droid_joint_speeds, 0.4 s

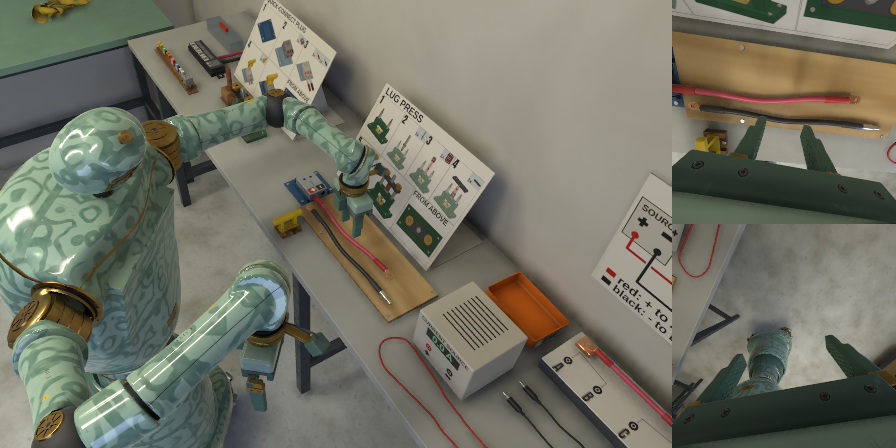R joints 137 48 -100 101 -109 128 -172, 457 -247 278, 0 0 -100, 0 -100 0, 110. L joints 96 49 -81 96 127 -117 -59, 530 271 87, 0 -1 -100, 58 -82 1, 48. Torso joints 272. Base. Camera 606 -683 1112, -8 68 -73, 99 15 3

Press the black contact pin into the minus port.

[0.00, 0.00, 0.00, 0.00, 0.00, 0.00, 0.00, 0.00, -0.13, -0.42, 0.19, -0.38, -0.09, -0.14, -1.04, 0.56, 0.000, 0.000, 0.000, 0.000]
